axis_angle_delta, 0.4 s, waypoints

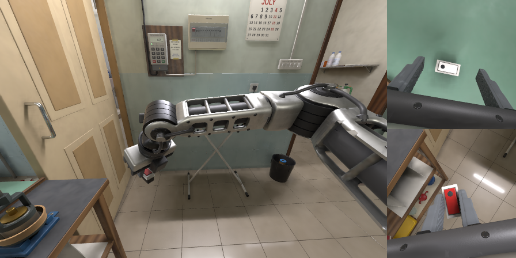R 453 66 151, 42 31 -85, 60 -80 0, 24. L 407 651 86, -18 50 -85, 94 33 0, 84. Base. Camera 131 -17 408, 91 -17 -39, -18 -98 0

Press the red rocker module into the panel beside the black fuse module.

right position: 0.0 0.0 0.0; gripper: 0.0
left position: -0.1 0.1 -1.1; rotation: -0.61 -0.31 0.73 0.1; gripper: 7.3
base: 0.0 0.0 0.0
